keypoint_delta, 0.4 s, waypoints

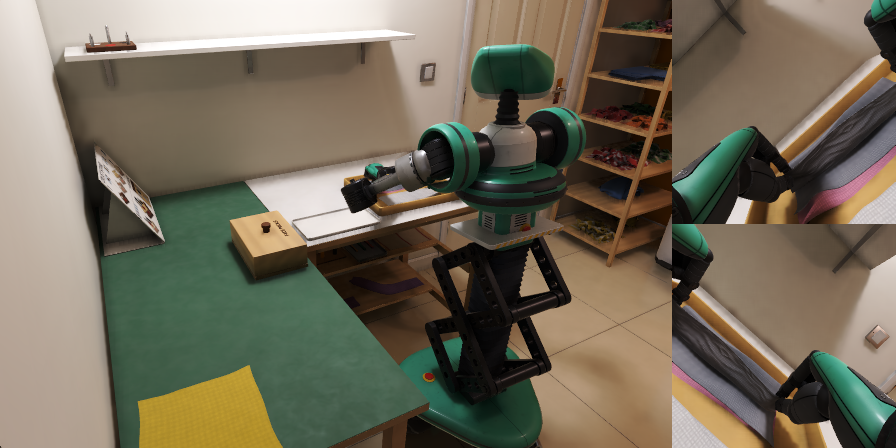R 351 767 1909, -25 82 52, -46 -57 68, 0, tips 12 40 125, 17 48 125, 7 45 63, -10 43 56, -22 42 51. L 155 768 1825, -25 83 51, 24 56 -79, 0, tips 12 -38 125, 17 -49 125, 6 -45 63, -11 -43 56, -22 -42 51. Base. Camera 815, 0 47 88, 100 0 0

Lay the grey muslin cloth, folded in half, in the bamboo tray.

R503503495504504495500500501t505520493i503483493m500500501r500500500l501499500 L502503493501501498499495506t505479492i504517492m500500500r500500500l500500500 B500500499
